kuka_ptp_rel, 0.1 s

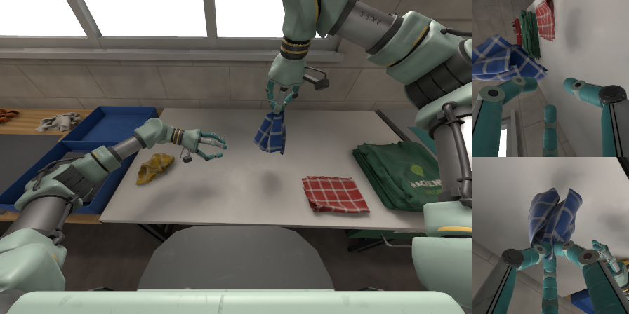R joints 106 28 -80 91 -130 130 95, 533 -128 1169, 14 0 -99, -24 97 -4, 3, tips 0 -7 147, 7 7 148, -11 6 146. L joints 61 41 -68 85 148 -62 -31, 540 57 985, 0 -93 -36, -44 32 -84, 41, tips 0 28 146, 25 -14 147, -25 -14 146. Torso joints 398. Base. Head 0 49. Camera 105 1 1430, 66 0 -75, 0 -100 0

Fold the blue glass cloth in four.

R: GRIP(22.7)
L: PTP_REL {A1 -0.02, A2 0.00, A3 0.02, A4 -0.07, A5 0.04, A6 -0.06, A7 -0.04}
L: GRIP(41.2)
